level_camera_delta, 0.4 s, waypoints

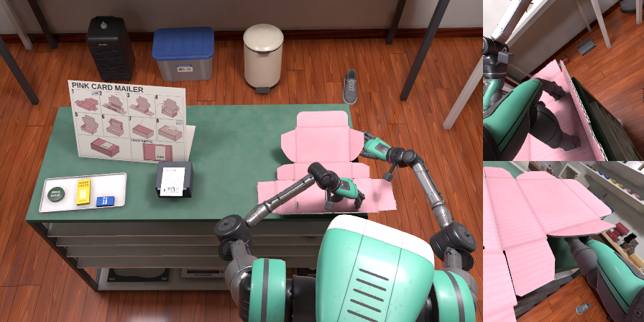R 421 1402 934, -25 93 26, -68 -36 64, 28, tips 53 105 74, 26 141 100, 4 153 102, -18 145 97, -39 122 85. L 325 1380 722, 1 100 0, -100 1 -5, 81, tips 15 2 124, 23 -94 126, 6 -94 125, -10 -40 66, -22 -39 60. Base. Camera 2237, -2 83 55, 100 2 0

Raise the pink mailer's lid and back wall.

R482480475498477502501t503500499i500503496m500499500 L499516500500500506504t500500500i500496499m500495500r500500500l500500500 B500500500
